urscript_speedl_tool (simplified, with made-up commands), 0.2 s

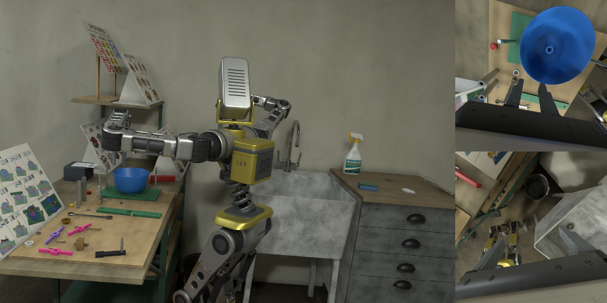R 18 283 1916, 0 100 0, 56 0 83, 110. L -443 402 1517, 0 100 -5, 100 0 2, 31. Base. Camera 580, 2 20 98, 100 -9 0

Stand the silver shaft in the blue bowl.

right: speedl(in_tool([0.000, 0.000, 0.000, 0.00, 0.00, 0.00]), a=5)
right: rq_move(0)
left: speedl(in_tool([-0.197, -0.126, -0.033, -0.02, 0.12, 0.04]), a=5)
left: rq_move(191)
set_base([0.000, 0.000, 0.00])
